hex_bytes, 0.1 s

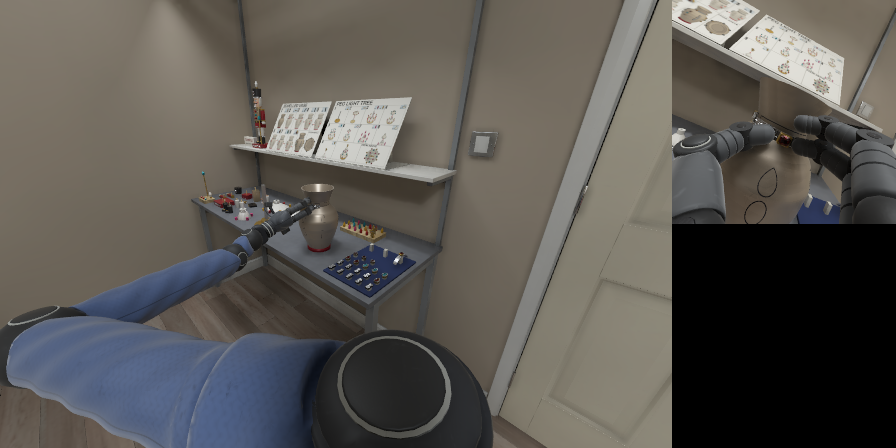R -114 319 974, 66 -27 70, 60 -37 -71, 21, tips 0 -23 158, 15 20 160, -15 21 160. Base. Head -72 22. Camera 1284, 0 38 92, 100 0 0

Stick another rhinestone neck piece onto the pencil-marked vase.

80E800813800800800DC8800800800800800800800800800800800800800800
